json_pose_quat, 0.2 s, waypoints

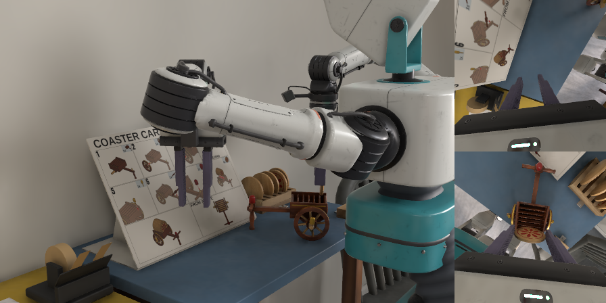R 303 -95 145, 2 0 -100, 51 -86 0, 80. L 400 250 148, 0 0 -100, -86 -51 0, 40. Camera -361 1077 492, 62 -76 -21, -78 -63 -1
{"right": {"position": [0.303, -0.095, 0.145], "rotation": [0.000, -0.964, -0.267, -0.008], "gripper": 0.080}, "left": {"position": [0.400, 0.250, 0.148], "rotation": [0.001, 0.868, -0.496, 0.002], "gripper": 0.040}}

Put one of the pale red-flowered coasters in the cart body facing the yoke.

{"right": {"position": [0.299, -0.096, 0.141], "rotation": [0.001, -0.965, -0.263, -0.005], "gripper": 0.067}}
